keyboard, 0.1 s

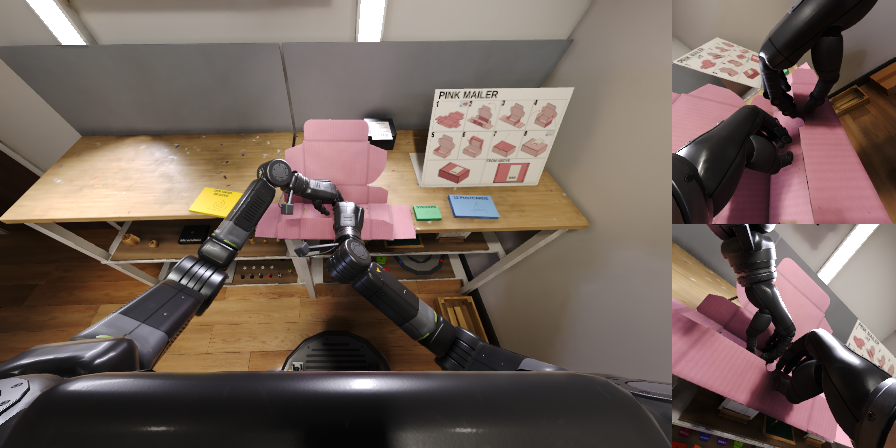R 17 537 385, 1 86 51, 3 -51 86, 8, tips 15 33 122, 21 54 123, 4 56 124, -13 59 122, -28 61 110. L -16 568 435, 19 98 4, -97 19 -16, 10, tips 12 -35 124, 21 -60 126, 4 -60 125, -13 -61 121, -27 -63 109. Base. Head 0 54. Camera 588, 0 83 57, 100 0 0

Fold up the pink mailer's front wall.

R> thumb 0 -3 1 index 0 1 1 middle 0 1 1 L> z13 thumb 1 0 0
